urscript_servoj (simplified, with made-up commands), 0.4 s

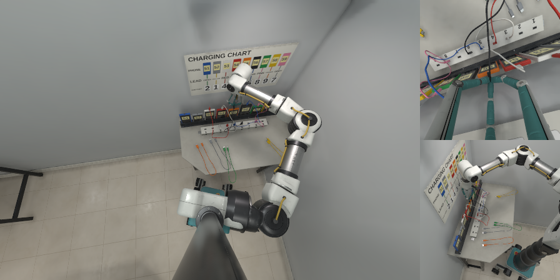R joints 97 21 -98 86 92 -83 5, 659 -33 188, 7 0 -100, 50 87 4, 1, tips 0 -5 201, 7 4 200, -5 5 201. Torso joints 429. Base. Camera 39 6 1078, 35 7 -93, 20 -98 0
servoj([1.6927, 0.3599, -1.7141, 1.5009, 1.6122, -1.4463, 0.0873])
rq_move(254)
set_thumb([0.000, -0.005, 0.201])
set_index([0.007, 0.004, 0.200])
set_middle([-0.005, 0.005, 0.201])
set_torso([0.429])
set_base([0.000, 0.000, 0.0000])

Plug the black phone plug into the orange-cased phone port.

servoj([1.6922, 0.3582, -1.7125, 1.4908, 1.6127, -1.4479, 0.0798])
rq_move(255)
set_thumb([0.000, 0.004, 0.198])
set_index([-0.003, -0.002, 0.196])
set_middle([0.004, -0.002, 0.196])
set_base([0.000, 0.000, -0.0001])
